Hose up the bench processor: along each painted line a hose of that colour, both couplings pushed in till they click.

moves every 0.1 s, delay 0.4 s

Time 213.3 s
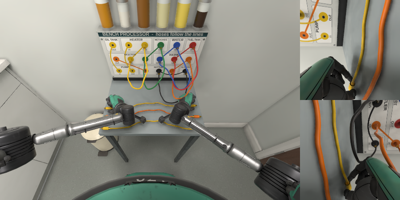C554 R554640344570570515489490599007t510531625i515563626m506543574r490540566l478539560e582593254 L446640341429570509497509400006t511468624i515437626m507457574r490460566l479461560e409580272 E500550

Rt505516495i503482494m500500498r500500498l500500498 Lt504489496i502514495m500500498r500500498l500500499
Rt506525491i505473489m500500497r500500497l501500497 Lt505480492i504523490m500500497r500500497l500500497
Rt506527489i505471487m500500497 Lt506475490i506528487m500500497
Rm500500497r500500497l501501497 Lt505477491i505528488m500500497r500500497l501500497
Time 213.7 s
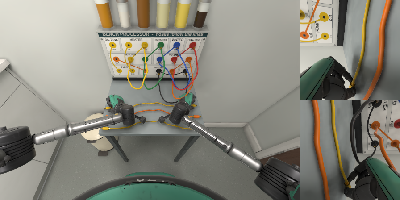C554 R554640345570570515489490599002t511535625i515560627m506543574r490540566l478539560e582593254 L446640341429570509497510401002t511465625i515440627m507457574r490460566l479461560e408580272 E500550

Rm500500497r500500497 Lm500500497r500500497l501499498
Rm500500497l500500498 Lm500500497l501499498
Rm500500497r500500497l500500498 Lm500500497r500500497l500500498
hold
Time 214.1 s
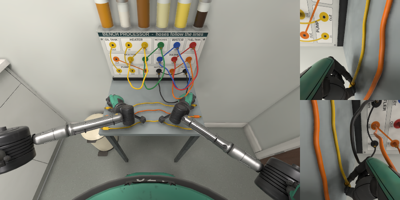C554 R554639345570570516489489599000t512537624i516559627m506544571r490540563l479539557e582593253 L446640341429570509497510401000t512463624i515441626m507456572r490460563l479461557e408580272 E500550

R501505499t506525490i504472488m500500497r500501497l500501498 Lt505478491i505526488m500500497r500500497l500500498
R501501499t506523491i504474489m500500497l500501498 L499501498t504480492i504525489m500500497r500499497l500499498
R501495499t506522492i504475490m500500497r500501498l500501498 L499494498t504481493i504524490m500500497
R500482499t505521492i504476490m500501498r500501498 L500481499t504482493i504523491m500500497l500499499
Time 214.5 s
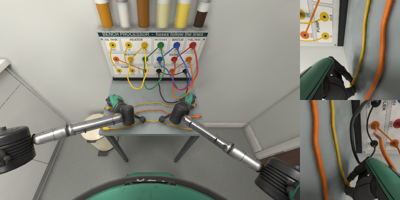C554 R554639345570570516489489599000t512538624i516559627m506544567r490540559l479540554e582593253 L446640341429570509497510401000t512463624i516441626m507456568r490460560l479460554e408580272 E500550

R499469496500499500500t505518493i504480492m500501498l500501499 L502469497499501499500t503485495i501519493m500499498r499499499l500499499
R498466483500496501500t504513496i502486495r500501499e519492492 L502466487500504498500t505491497i497512495e481487498
R499470469501492501500t504511497i501488496r500502499e529489482 L501469477500508496500t507493498i497509496r499499499
R498473462502488502500t504512497i501487496e535485476 L500472473501512495500t508489497i501511496r500498499
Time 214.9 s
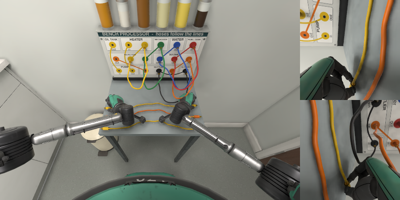C554 R554637344570570515488490599000t512537625i516559626m506544564r490541557l478541552e583593252 L446637340430570508497509400000t511463624i521443626m507456564r490459557l479459552e407579271 E500550

R497473464503486503500t504514496i502485495 L500472474501515493500t505485496i502512496
R494471473503484503500t504516495i503484494 L499472480501517493500t502483495i502513496
R492470484503483503500t504518494i503482493 L499470488500517493500t501482494i503516494
R489469493503483503500t504520493i503481493 L498471495500517493500t501482493i503518493
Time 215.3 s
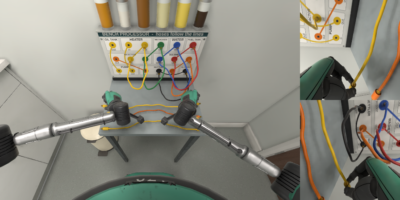C554 R553624334566571523479488597001t512535625i516559626m506545563r490543556l478542551e593589247 L446625333434574516487510401002t514466625i516443626m507455563r490458556l478458551e397574268 E500550

R485469498502483504500t504521492i503479492 L499472499500517493500t501484495i503517494
R479469502502482504500t504516495i503485495 L500477502501518494500t501482494i503518493
R473469505503482504500t504511497i502489496 L501481505501518494500i503519492
R466470508503483503500t504513496i502486495 L502487508501517494500t502481493
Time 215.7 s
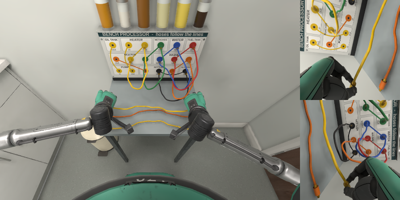C554 R549613327556572541458483589001t512535625i516558626m507545563r490543556l478542551e605580241 L447613328448579531465513407001t514465624i516442626m507455563r490457556l478458551e384563260 E500550

R461471510503483503500t504515496i502485495 L503490510502517494500t503482494i503518493
R457471512503483504500t504517495i503483494e490503524 L503494511502517495500t504481493
R456471512503483504500t504519494i503482493 L503495511502517495500
R455472513503483504500t504521493i503480492 L504496512502517495500
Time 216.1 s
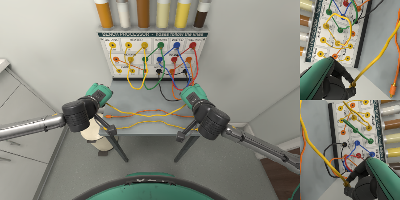C554 R538600329541573555438478575001t512535625i516558626m507545563r490543556l478542551e608576244 L448605330463582543445518418001t512465625i516443626m507455563r490457556l478458551e376552253 E500550

R455474513503482504500t505521492i504479492 L504498513503517495500
R454475514503482504500i504480492 L504502514503517495500
R454478515503483504500 L504507515504517494500
R453482516503483504500 L505514516505517494500
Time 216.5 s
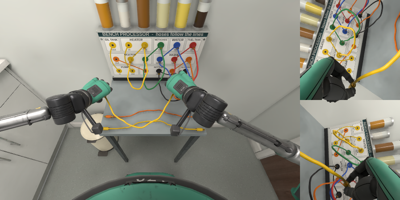C554 R520589334523572566424472558001t512536625i516558626m507545563r490543556l478542551e603578254 L450603335480583552429524434001t511465624i516443626m507455563r490457556l478458551e373546249 E500550

R453486518503483504500t511518494i497480491 L505520517506517493500
R453489520503483504500 L505525518506517492500t506481494
R455493521503483504500t514518494 L506529519507517492500
R459496523502484503500t513521493i503481492 L507531520508516491500
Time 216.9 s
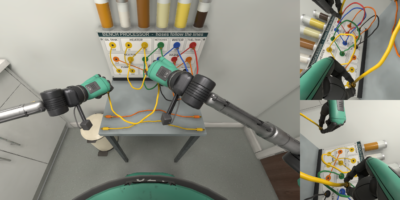C554 R501580340504570572414466537000t508539623i521557626m506545563r490543556l478542551e594579266 L452605342499581559417533454001t511465624i516443626m507455563r490457556l478458551e373546249 E500550

R464498527502486503500 L508530522508514490500
R472499535502488503500 L511526527508512491500
R482500543502490502500t504522492 L515520532507509493500t504483494i502515495
R492500549501493502500 L518515534505507495500t503489496i501509497
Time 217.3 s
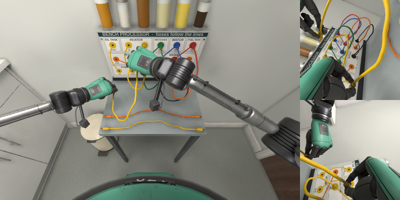C554 R482576348484567573409461516001t514535625i516557626m507545563r490543556l478542551e585576277 L455616349521574564414545477001t512465625i516443626m507455563r490457556l478458551e378556253 E500550

R499501550500495502500t501522492i503481493e491464525 L518510534503504496500i501508498
R502501542500498501500e492468520 L516507530501502498500t502490497
R503500532 L512505523t502487497i502510497
R502501517 L507503512500500500500t502486496i502513496
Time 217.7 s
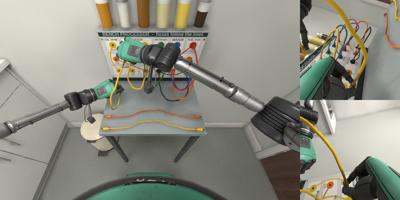C554 R473575364472564571409458502001t517535625i516557626m507545563r490543556l478542551e579566288 L462625361538564566417556494001t513465625i516442626m507455563r490457556l478458551e390569263 E500550

Rt502515495i503484494 L502501504t502488496i502511496
Rt502511497i502488496 Lt501490497i501509497
hold
Rm500500501r500500501
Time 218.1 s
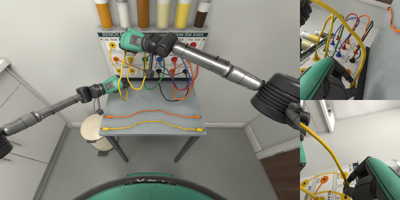C554 R474576378470564571409458500001t515536625i516558626m507545563r490543556l478542551e576556294 L467627371541563566418558496001t514465625i516442626m507455563r490457556l478458551e399573271 E500550

R500500500t502512496i502489496 Lr500500501
L500499501
R500502502 L503494506
R500504505501500500500 L507488512
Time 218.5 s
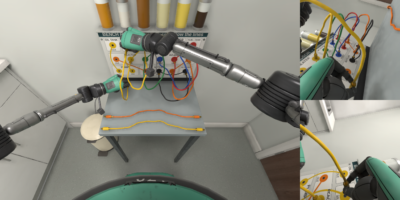C554 R474576378470564571409458501002t514535625i516558626m507545563r490543556l478542551e576556294 L467627371541563566418558496002t513466625i516442626m507455563r490457556l478458551e399573271 E500550

R500506508 L509486517
R500505508 L508487517
R500505508 L506489517
R500504507t501512497 L505490516
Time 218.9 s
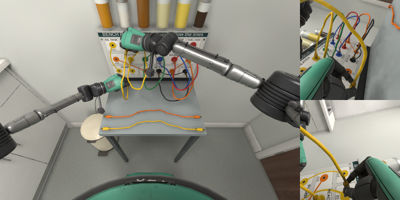C554 R474577379471564571409458500001t514535625i516558626m507545563r490543556l478542551e576556295 L468625374541562566418558497002t513466625i516442626m507455563r490457557l478458551e400572273 E500550

R500503506501500500500 L504493514t503490497i502510497m500500501
R500501505 L504495512
R499500503 L502497508
hold
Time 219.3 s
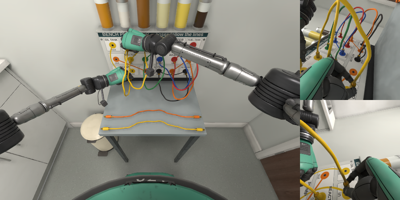C554 R474579382471563572409458500002t513535625i516558626m507545563r490543556l478542551e574555295 L471620381541563566418558496002t513466625i516442626m507455563r490457557l478458551e404570278 E500550

hold
hold
hold
R501501500499503500500 L500499501
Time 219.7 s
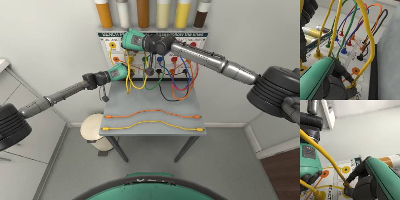C554 R473579384471563572409458500001t512535625i516558626m507545563r490543556l478542551e573554296 L472620384541563566418558497002t514466625i516442626m507455564r490457557l478458551e407569281 E500550

R501501501499506500500
R501500502499505500500e497506499 L500499503
R501499504 L499500504
R501498505 L500499505
R500500505 L501500504
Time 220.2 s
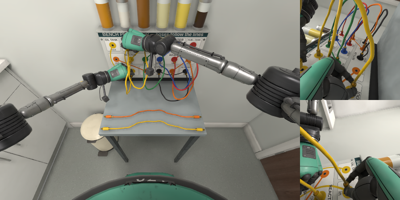C554 R474580384472563572409458502001t512535625i516558626m507545563r490543556l478542551e572556295 L472619384541562566418558496002t514466625i516442626m507455564r490457557l478458551e407569281 E500550

L500500503
Lt501489497i501511497
Rt503515495i501488496 Lt501487496i501512496m500500499r500500499
Rt503513496i501490497 L500500501t502485496i502514495
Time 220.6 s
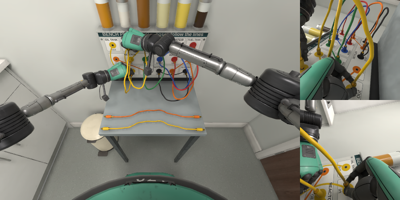C554 R474579385475564573410458506001t512535625i516558626m507545563r490543556l478542551e572555296 L472619385541562566418558496002t514466625i516442626m507455564r490457557l478458551e408569282 E500550

R500500501 Lt502483495i503516494
Rt503514496i502487496 Lt502481494i503517493
R500500502t504517495i503484495 L500500502t502476491i503521491
R500501503t504521493i504480492 L500500503t503474490i503523489
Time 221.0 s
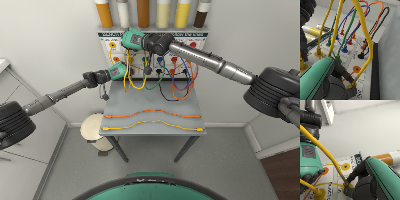C554 R474579386475564573410458505001t513535625i516558626m507545563r490543556l478542551e571555296 L472619386541562566418558497002t514466625i516443626m507455563r490457556l478458551e409569283 E500550

R500501505t504524491i504478491m500500499 L500500505i503524489
R500502507t504526490i503476489r499500499 L501501507
R500502509t504527489i503475489 L501501509i502523489
R502503511 L500501510
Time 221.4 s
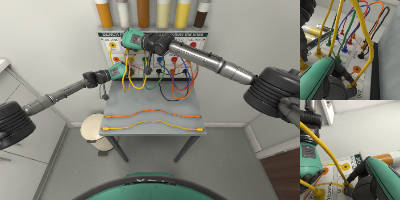C554 R474579386474564573410458505001t513535625i517558626m507545563r490543556l478542551e571555297 L472619386541562566418558497001t515466625i518444626m507455563r490457556l478458551e409569283 E500550

R502503511 L500501511
R503502510 L500501509
R502503508 L500501507
R501503503 L500501503
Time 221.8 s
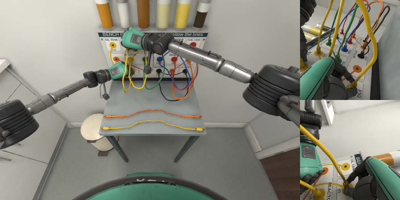C554 R474580388474564573410458505000t513536625i516557626m507545563r490543556l478542551e570553298 L472619388541562566418558497001t515466625i518444626m507455563r490457556l478458551e411569285 E500550

R500502499 L500501498
R500501499e503501499 L501501498
hold
hold
